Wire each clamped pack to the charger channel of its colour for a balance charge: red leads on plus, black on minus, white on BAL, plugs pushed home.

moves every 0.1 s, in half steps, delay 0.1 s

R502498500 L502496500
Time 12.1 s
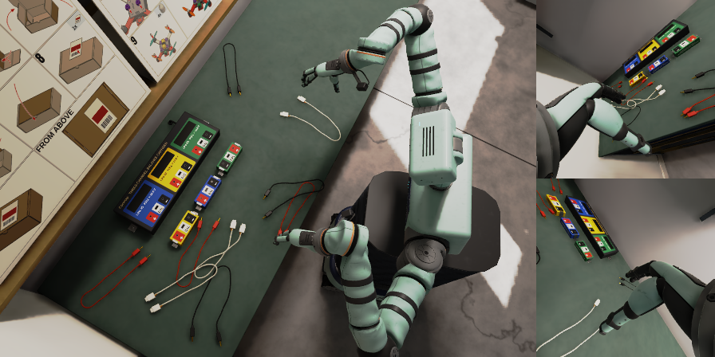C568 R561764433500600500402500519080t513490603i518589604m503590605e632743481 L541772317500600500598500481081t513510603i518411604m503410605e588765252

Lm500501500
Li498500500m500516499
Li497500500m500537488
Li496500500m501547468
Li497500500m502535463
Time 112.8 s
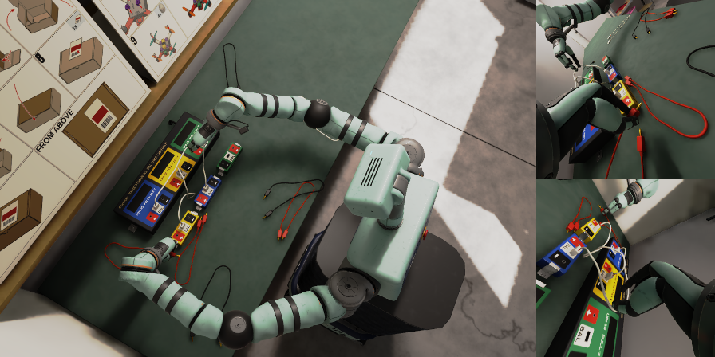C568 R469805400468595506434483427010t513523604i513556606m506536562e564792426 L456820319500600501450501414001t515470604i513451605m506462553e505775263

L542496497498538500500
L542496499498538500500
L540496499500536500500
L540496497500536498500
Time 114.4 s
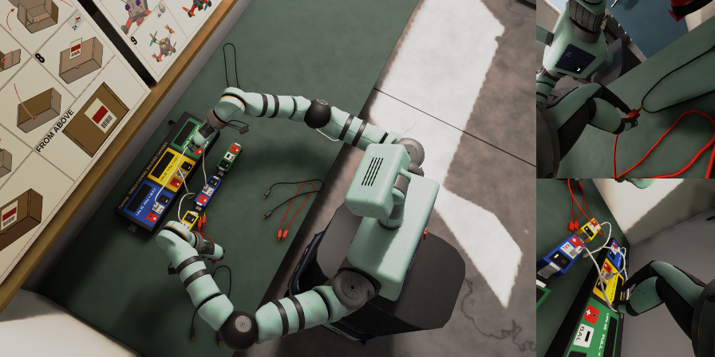C568 R469805400468595506434483427010t513523605i513556606m506536562e564792426 L488821316500600501401500510001t512470604i513451605m506462553e507767263

Rt499499500 L528504499498536500500
L526504499500534500500
L522504499500530500500
Rt499499500 L518506500500526500500
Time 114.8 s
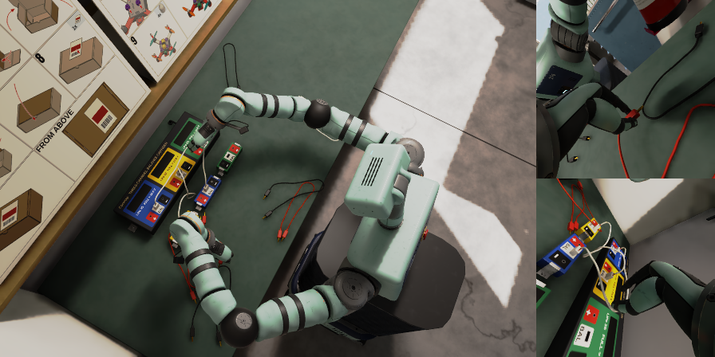C568 R469805400468595506434483427010t513523605i513556606m506536562e564792426 L493822315500600500407500536001t512470604i513451605m506462553e507766265

L514510500500518500500
L510512500500508500500
Rt499500499 L508508500
hold
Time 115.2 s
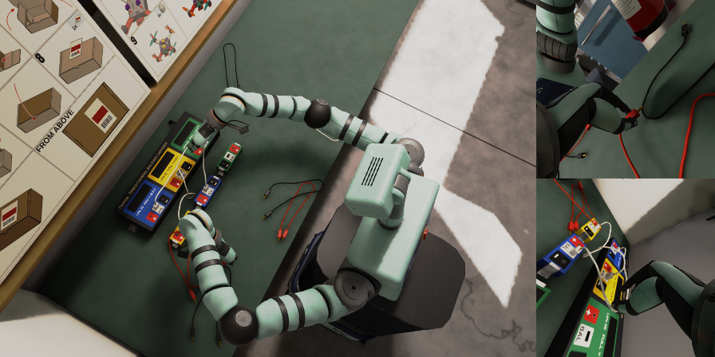C568 R469805400468595506434483427010t513523605i513556606m506536562e564792426 L495825315500600500412500547001t512470604i513451605m506462553e507766265

L504496500500500500500
Lt503483493
Rt500499500 L502500500t502486495i502514495
L500514500t502490496i502511496
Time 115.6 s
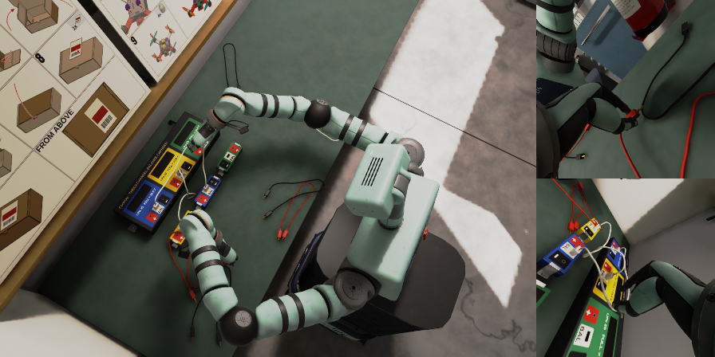C568 R469805400468595506434483427009t512524604i513556606m506536562e564792426 L495826315500600500412500547001t513470604i513451605m506462553e507767265

Rt500498501 L500524500t501493498i502508498
L502520502500502502500t500495498i501507498
L504514502496502504500t500496499i500506498m500500501
L506508504484500510500t500496499i500505498m500500502
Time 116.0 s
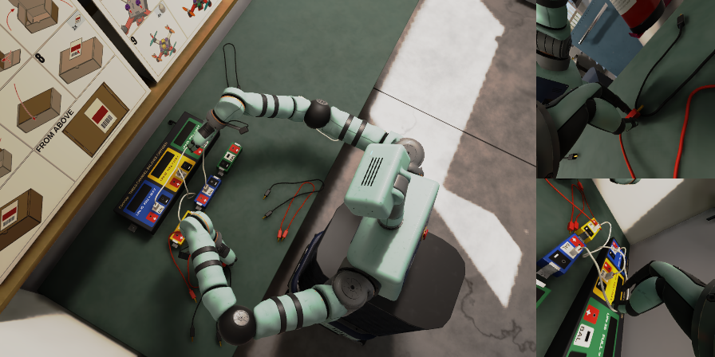C568 R469805400468595506434483427010t513523605i513556606m506536562e564792426 L495830315500600500412500547002t513471604i514451606m506462553e506769266

L506502506474500515500t500496499i501504499m500501503
L506498506470500515500t500496499i500503499m500501503
L506498504470500515500t500497499m500500503
L506498504472500517500
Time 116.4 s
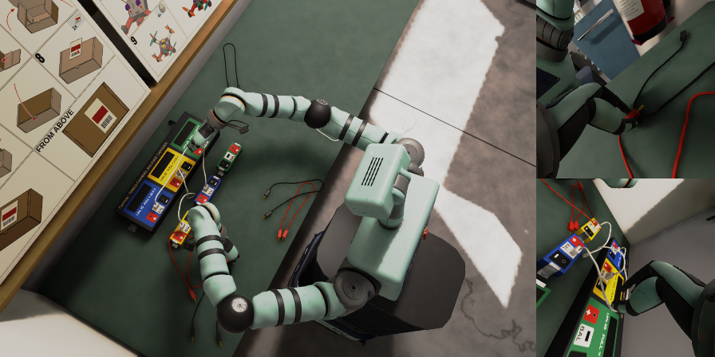C568 R469805400468595506434483427010t513523605i513556606m506536562e564792426 L495831315488597477412500547002t513472604i513451606m506463556e504767274

L506498504470500517500m500500502
Rt499500500 L506498506470500517500
L506498506470500517500i501503499
L506500504470500515500m500500501
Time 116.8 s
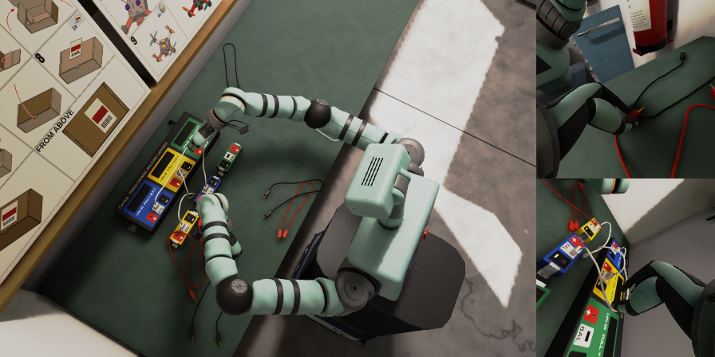C568 R469805400468595506434483427010t513523605i513556606m506536562e564792426 L495831316476586456412500547002t513472604i513451606m506463558e504766285

L504500504470500515500
L504500504472500517500
Rt499499500 L506502504472500517500
L506502504470500515500
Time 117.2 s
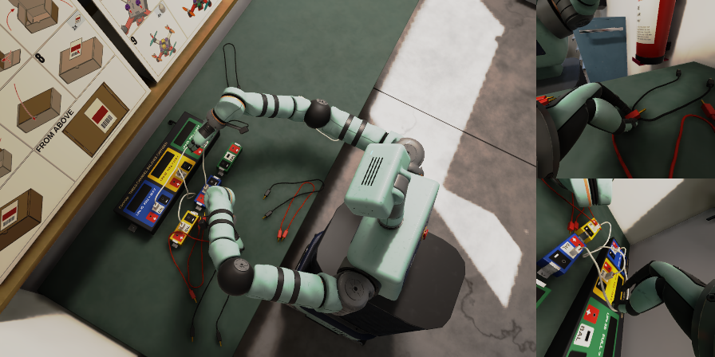C568 R469805400468595506434483427010t513523605i513556606m506536562e564792426 L495832316466570437412500547003t513472604i514451605m506463559e504765296

L504502504470500517500
L504502502470500517500
L504500502474500513500
L504498500486500508500
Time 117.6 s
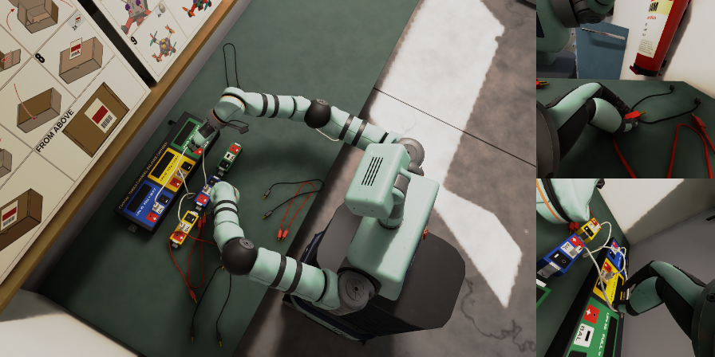C568 R469805400468595506434483427010t513523604i513556606m506536562e564792426 L495832316459550423412500547003t513472604i514451605m506463559e507767308

hold
hold
L502498500
Rt499498500
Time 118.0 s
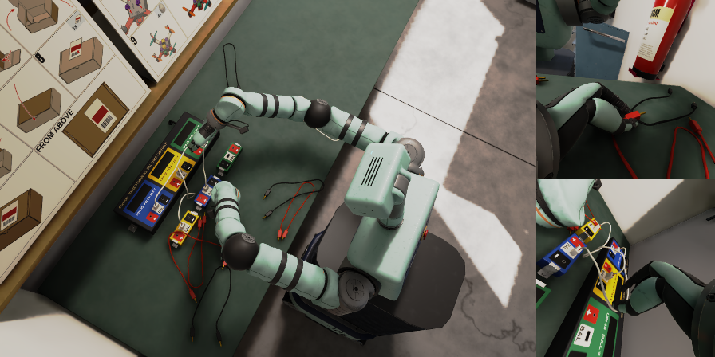C568 R469805400468595506434482427010t513523604i513556606m506536562e564792426 L495832316459548423412500547003t513472604i514451605m506463559e507767309

Lt500494499i500505499m500500501
Lt500489497i501510497m499500500
Lt501483494i502516494m500500498
Lt501482493i503518493
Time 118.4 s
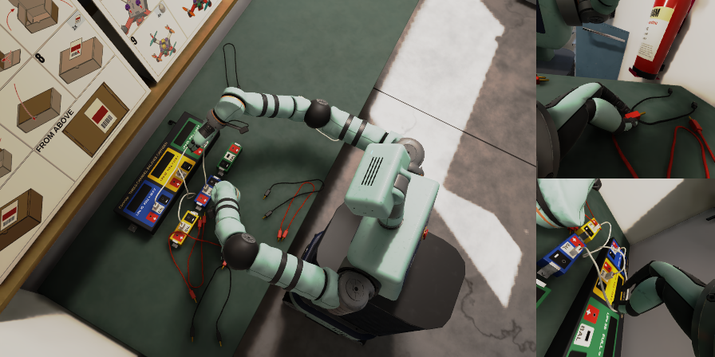C568 R469805400468595506434482427010t513523604i513556606m506536562e564792426 L495832316459548423412500547001t513471604i513451606m505463559e507767309

Lm500500497
hold
Lm500500497
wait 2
Rt500499500 L502498496m500499498
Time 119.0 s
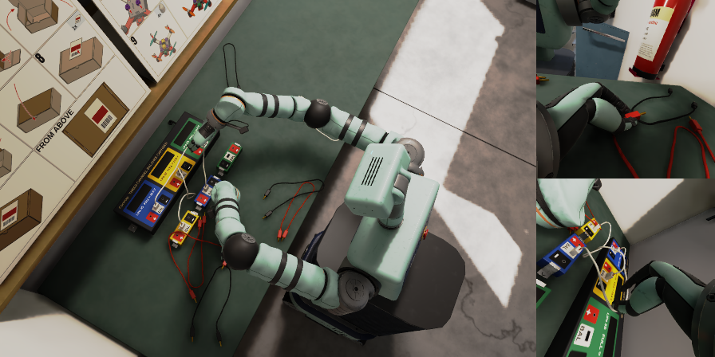C568 R469805400468595506434482427010t513523604i513556606m506536562e564792426 L495832316459548423412500547000t513470604i513452606m506463554e507767309

L502500496
hold
hold
R524484487506498504500
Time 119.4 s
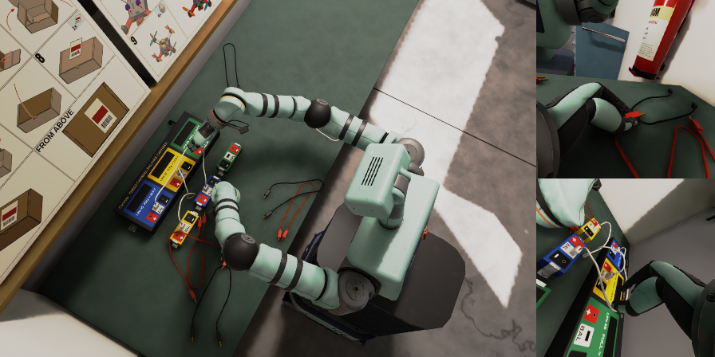C568 R469805400468595506434482427010t513523604i513556606m506536562e564792426 L495832316459548423412500547001t513470604i513452606m506462553e507767309

R549472471512494508500
R567464462516490510500t499500501
R579458456520490510500
R585456452520490512500t500501500
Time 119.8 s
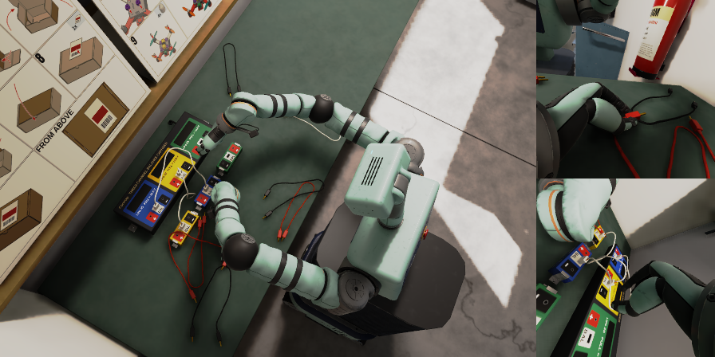C568 R480799394461591513439486422011t512522605i513556606m506536562e570793435 L495832316459548423412500547001t513470604i513452606m506462553e507767309

R585454450520488512500
R583454450522488513500
R581454452522488511500
R575460458518490508500
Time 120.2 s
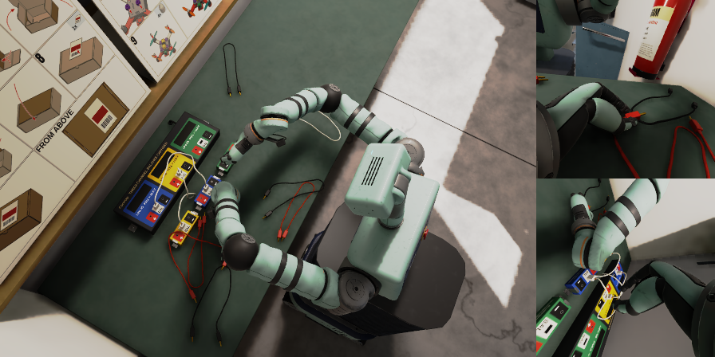C568 R498789384451583524447493416010t512523605i513556606m506536562e574786440 L495832316459548423412500547001t513470604i513452606m506462553e507767309

R563466464514492508500
R549472471512492506500
R537478479510494504500
R520486488
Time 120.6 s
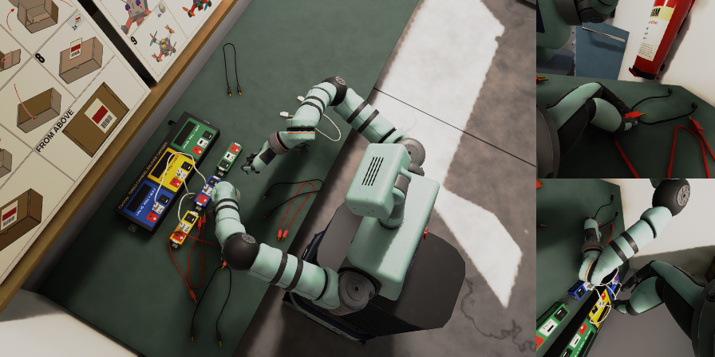C568 R510783377444577530452499412010t512523605i513556606m506536562e575780441 L495832316459548423412500547001t513470604i513452606m506462553e507767309

hold
R502498498
hold
hold
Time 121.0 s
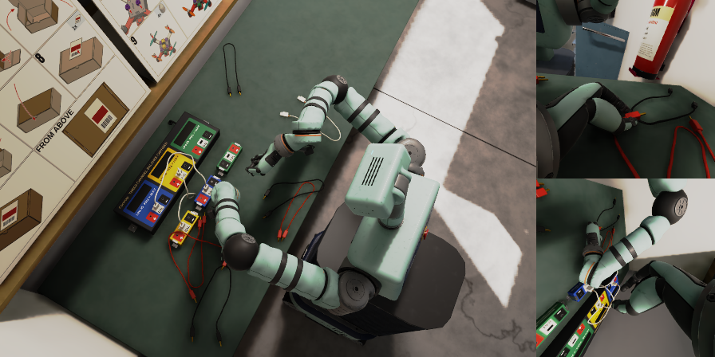C568 R511782376444577530453500412010t512523605i513556606m506536562e575779441 L495832316459548423412500547001t513470604i513452606m506462553e507767309

hold
hold
R502496498
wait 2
L502478498
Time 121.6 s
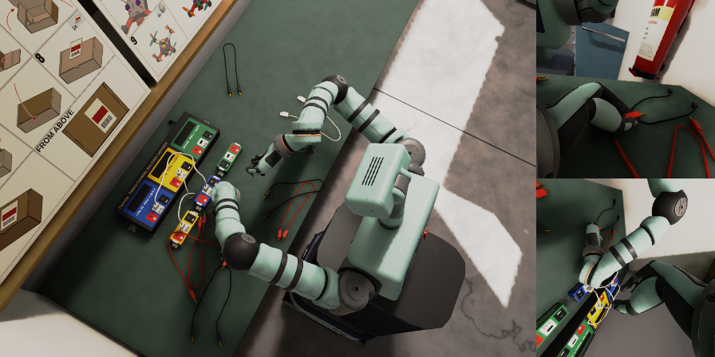C568 R511782376444577530453500412010t512523605i513556606m506536562e575779440 L495832316459548423412500547001t513470604i513452606m506462553e507767309

L500456500502500500500
R502496500 L498440500508496496500
L496434500514494492500
L490438502522490489500
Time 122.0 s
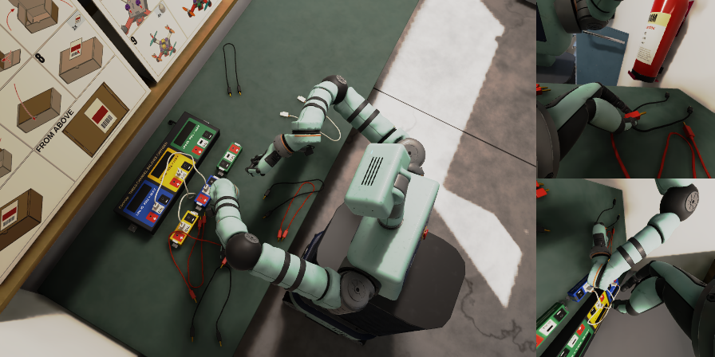C568 R511782376444577530453500412010t512523605i513556606m506536562e575779441 L495823316461553424411500546001t513470604i513451606m506462553e509757306

L486448504528488487500
L482458506530488487500
L478466505530488487500
L478472507530488489500
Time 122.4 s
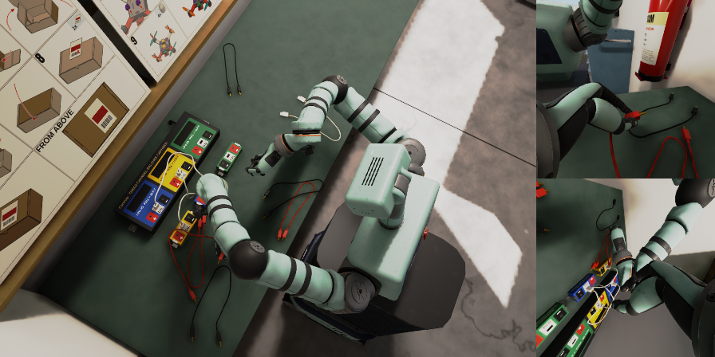C568 R511782376444577530453500412010t512523605i513556606m506536562e575779441 L491813318474572435407500537001t513470604i513451606m506462553e511751299

L478478507530488489500
L476480507530488491500
L476484507530488491500
L476486507530488491500
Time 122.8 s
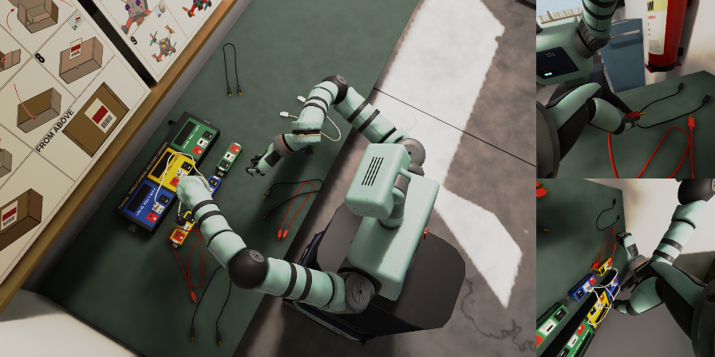C568 R511782376444577530453500412010t512523605i513556606m506536562e575779441 L486809320486587452404500528001t513470604i513451606m506462553e510751294

L474488507532488493500
L474490507532488495500
L474492507532488495500
L474492507532488495500
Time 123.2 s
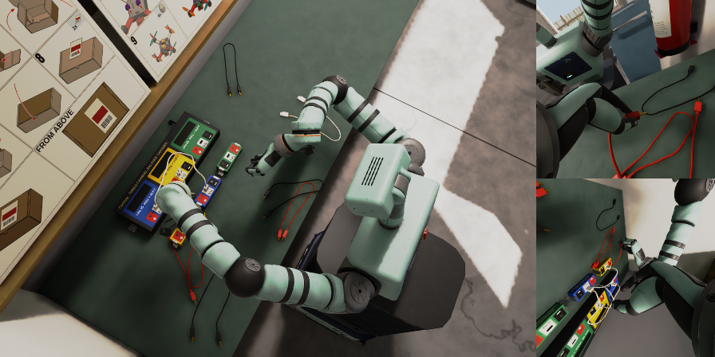C568 R511782376444577530453500412010t512523605i513556606m506536562e575779441 L479807323495597474402500519001t513470604i513451606m506462553e508754289

L474494507532486495500
L474496509532488497500
L476498509532488499500
L476498507534488499500
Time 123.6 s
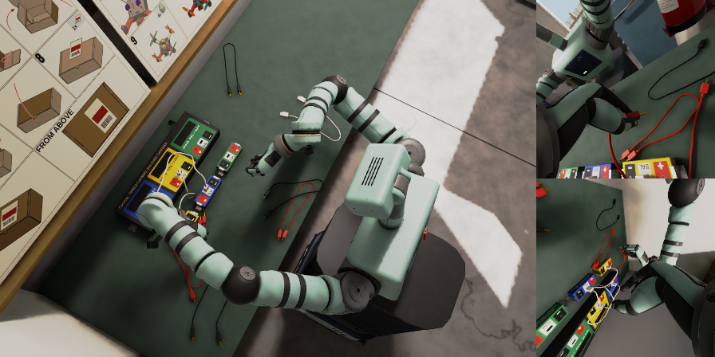C568 R511782376444577530453500412010t512523605i513556606m506536562e575779441 L473807326500600499400500509001t513470604i513451606m506462553e506759286

L476498507534488499500
L478498507534486499500
L478500509534486501500
L478504509532488501500
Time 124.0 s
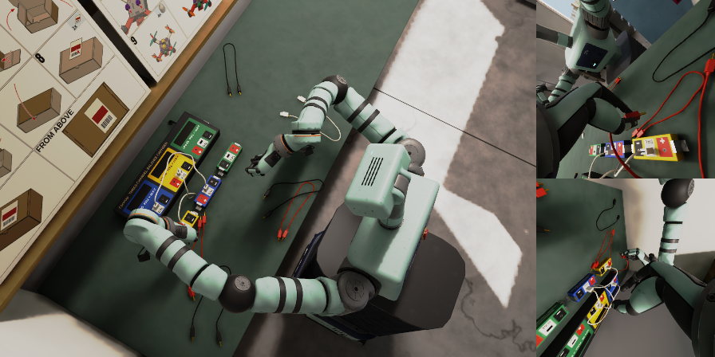C568 R511782376444577530453500412010t512523605i513556606m506536562e575779441 L466807329500597525400500499001t513470604i513451606m506462553e504764281

L480504508532488501500
L482506508534488503500
L484508508534488505500
L486510506532488505500
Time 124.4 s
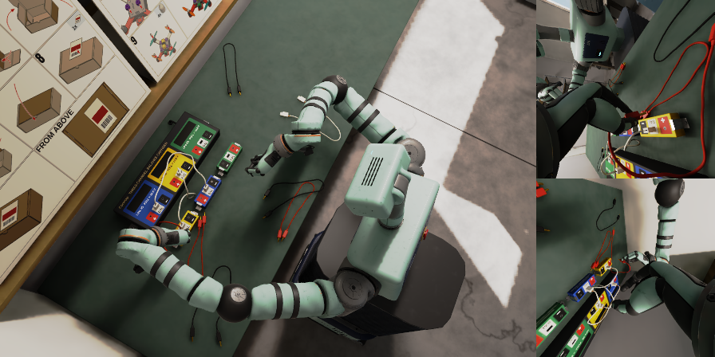C568 R511782376444577530453500412010t512523605i513556606m506536562e575779441 L461809331496587548401501490001t513470604i513451606m506462553e503770275

L488512506532488505500
L490514504530488505500
L494516504524490505500
L498522504514494504500
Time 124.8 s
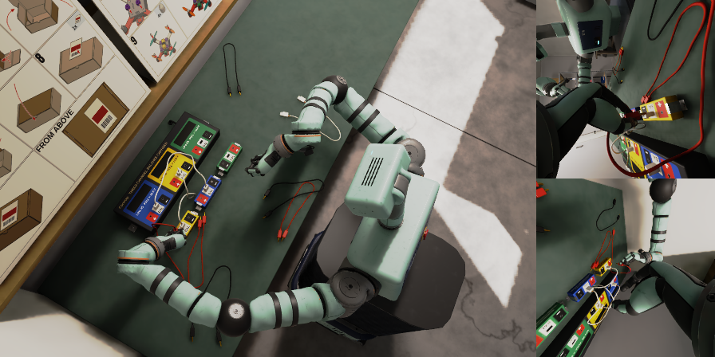C568 R511782376444577530453500412010t512523605i513556606m506536562e575779441 L457812333488574566402501481001t513470604i513451606m506462553e504776268

L500526502506498502500
L504516500
L504504500
hold
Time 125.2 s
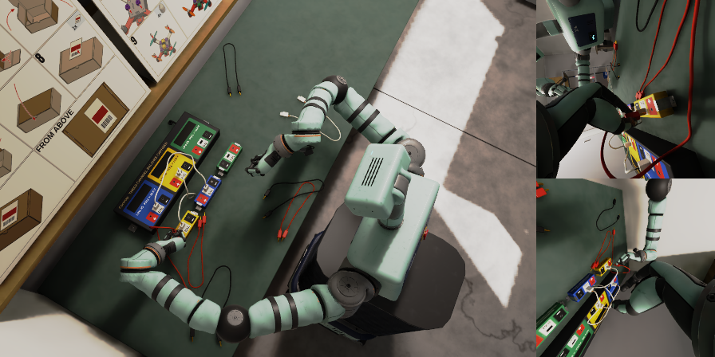C568 R511782376444577530453500412010t512523605i513556606m506536562e575779441 L456817333486571569402500479001t512470604i513451606m506462553e503778267

hold
hold
Lt503483493i503518492
hold
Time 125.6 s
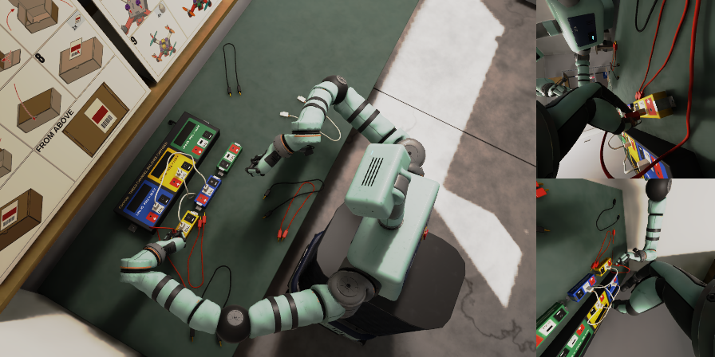C568 R511782376444577530453500412010t512523605i513556606m506536562e575779441 L456817333486571569402500479001t513470604i514451606m506462553e503778267

L506496504
hold
Lt506484494i498518491
hold
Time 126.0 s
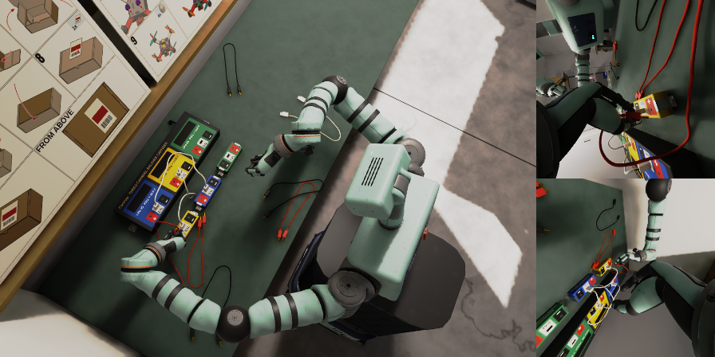C568 R511782376444577530453500412010t512523605i513556606m506536562e575779441 L456817334486571569402500479000t510469603i519452606m506462553e503778267

hold
hold
Lt506486495i502515494
Lt504487496i501513495
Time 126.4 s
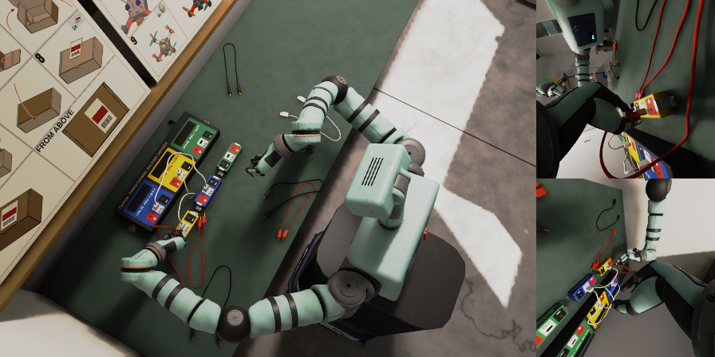C568 R511782376444577530453500412010t512523605i513556606m506536562e575779441 L456817334486571569402500479001t514470604i514452605m506462553e503778267

Lt502488496
Lt502489497i500512496
Lt501490497i501510497
hold
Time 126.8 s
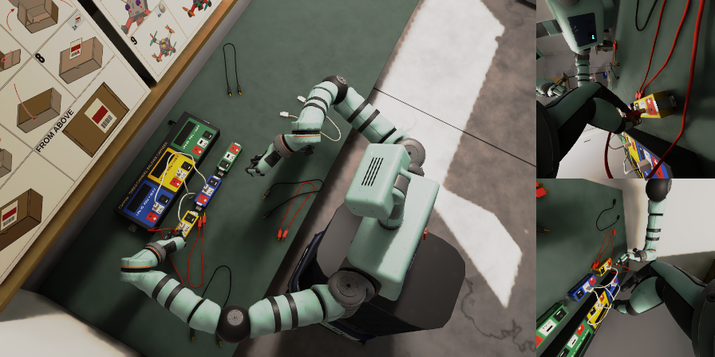C568 R511782376444577530453500412010t512523605i513556606m506536562e575779441 L456817334486571569402500479001t516471605i513451606m506462553e503778267

hold
L506498500500500508500t500491497i502510497
L508500500500500516500
L510500500498500520500t499491497
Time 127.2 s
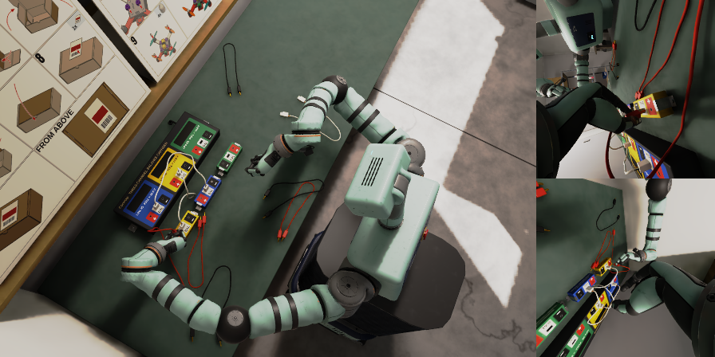C568 R511782376444577530453500412010t512523605i513556606m506536562e575779441 L457817334483570569402496479001t516471604i513451606m506462553e504778264

R504496500 L508500500498498520500
hold
L506498500
hold
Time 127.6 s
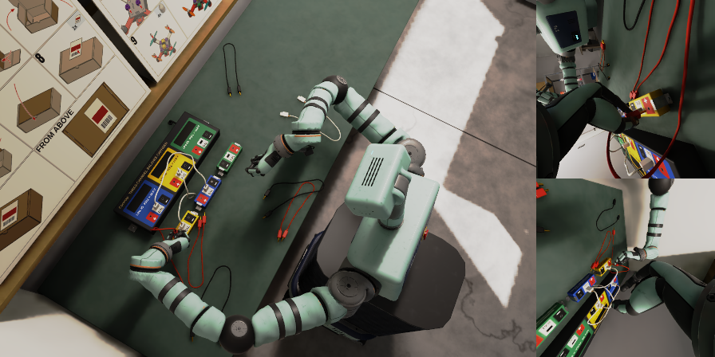C568 R511782376444577530453500412010t512523605i513556606m506536562e575779441 L457818334475569568403486479001t515471604i514451606m506462553e506776261

hold
hold
hold
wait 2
L502500500502500494500
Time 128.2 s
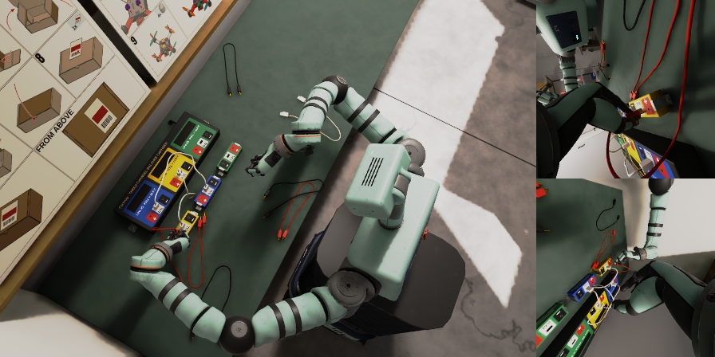C568 R511782376444577530453500412010t512523605i513556606m506536562e575779441 L457818333475569568403486479001t515471604i514451606m506462553e506776261

L502502500506500490500
L502502500504500492500
L502502500t499492497i501510496
L504502502
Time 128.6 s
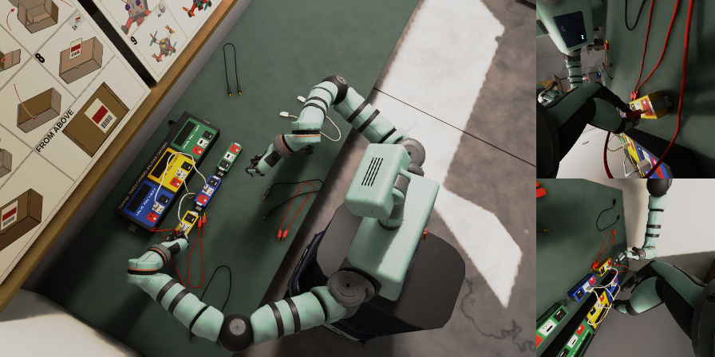C568 R511782376444577530453500412010t512523605i513556606m506536562e575779441 L457819333479568570403492478002t515471604i514451606m506462553e505778262

L504504502
L504504500
L504504500
hold
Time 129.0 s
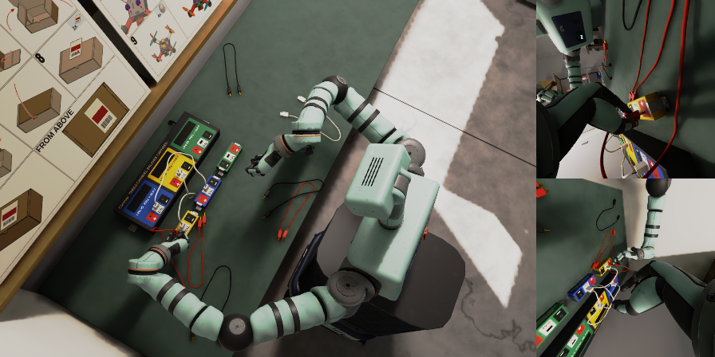C568 R511782376444577530453500412010t512523605i513556606m506536562e575779441 L457820333479568570403492478002t514471604i513451605m506462553e505779262

hold
hold
L504500500502500498500
L502502498504500496500
L502504498502500496500
